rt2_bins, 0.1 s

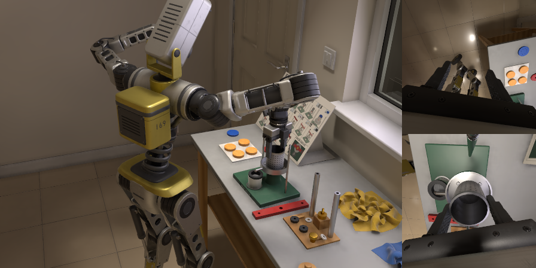R 340 -293 157, 0 1 -100, 98 -18 0, 67. L 370 335 322, 0 0 -100, 58 -81 0, 70. Base. Camera -987 -1085 1074, 65 58 -48, 66 -75 -1

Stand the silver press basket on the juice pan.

0 128 128 128 128 128 128 69 128 128 128 128 128 128 93 128 128 128
